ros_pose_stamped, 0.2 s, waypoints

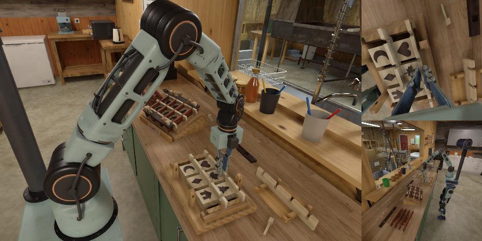R 502 89 80, 2 0 -100, 100 0 2, 9. Base. Camera 85 -436 650, 36 79 -49, 91 -41 2
pose: {position: {x: 0.5015, y: 0.0892, z: 0.0797}, orientation: {x: 0.708, y: 0.706, z: 0.007, w: 0.007}}
gripper: {position: 0.0092}
base: {forward: 0.0000, left: 0.0000, turn_left: 0.000}

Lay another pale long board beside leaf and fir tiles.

pose: {position: {x: 0.5017, y: 0.0892, z: 0.0798}, orientation: {x: 0.708, y: 0.706, z: 0.006, w: 0.008}}
gripper: {position: 0.0214}
base: {forward: -0.0001, left: 0.0000, turn_left: 0.000}
